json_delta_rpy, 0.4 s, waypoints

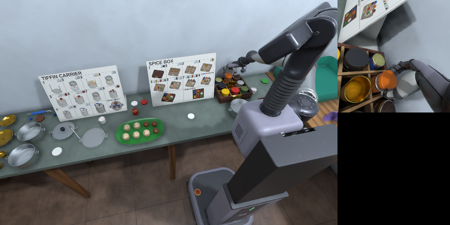R 613 -179 99, 0 0 -100, 76 65 0, 45, tips 12 11 105, 20 68 105, 5 68 105, -8 36 47. Base. Camera -267 401 916, 62 -11 -78, -20 -98 -2

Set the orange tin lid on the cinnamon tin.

{"arm": {"position": {"x": 0.1, "y": 1.1, "z": -16.5}, "rotation": {"roll": -0.3, "pitch": -0.3, "yaw": 0.0}, "grip": 0.38, "thumb": {"thumb_x": 1.1, "thumb_y": 10.2, "thumb_z": -1.0}, "index": {"index_x": -1.2, "index_y": -5.6, "index_z": 0.2}, "middle": {"middle_x": 0.0, "middle_y": -4.1, "middle_z": -1.1}, "ring": {"ring_x": 0.0, "ring_y": 0.1, "ring_z": 0.0}}, "base": {"forward": 0.0, "left": 0.2, "turn_left": 0.0}}
